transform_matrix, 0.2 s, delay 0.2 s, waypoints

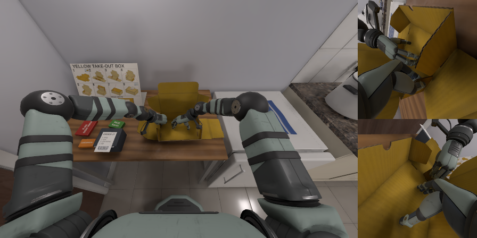R 545 -13 13, -2 3 -100, 11 99 3, 81, tips 12 -7 103, 18 88 105, 3 90 105, -11 90 102. L 560 110 38, 37 18 -91, -16 98 13, 0, tips 12 -31 104, 14 -41 105, 4 -43 105, -10 -43 102. Base. Head 0 52. Camera 125 1 633, 62 0 -78, 0 -100 0
right matrix: -0.994 0.106 -0.016 0.545 0.106 0.994 0.027 -0.013 0.019 0.025 -1.000 0.013; gripper: 0.081; thumb: 0.012 -0.007 0.103; index: 0.018 0.088 0.105; middle: 0.003 0.090 0.105; ring: -0.011 0.090 0.102
left matrix: -0.914 -0.163 0.371 0.560 -0.103 0.979 0.179 0.110 -0.392 0.125 -0.911 0.038; gripper: 0.000; thumb: 0.012 -0.031 0.104; index: 0.014 -0.041 0.105; middle: 0.004 -0.043 0.105; ring: -0.010 -0.043 0.102
base: 0.000 0.000 0.000
head: -0.001 0.900

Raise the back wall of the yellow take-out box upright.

right matrix: -0.991 0.129 -0.030 0.545 0.129 0.992 0.005 -0.018 0.030 0.002 -1.000 0.000; gripper: 0.079; thumb: 0.016 -0.007 0.103; index: 0.018 0.089 0.104; middle: 0.002 0.083 0.107
left matrix: -0.918 -0.164 0.362 0.561 -0.102 0.978 0.183 0.111 -0.384 0.131 -0.914 0.034; thumb: 0.017 -0.050 0.096; index: 0.017 -0.030 0.100; middle: 0.004 -0.040 0.104; ring: -0.010 -0.041 0.101
base: 0.000 0.000 -0.001
head: -0.002 0.897
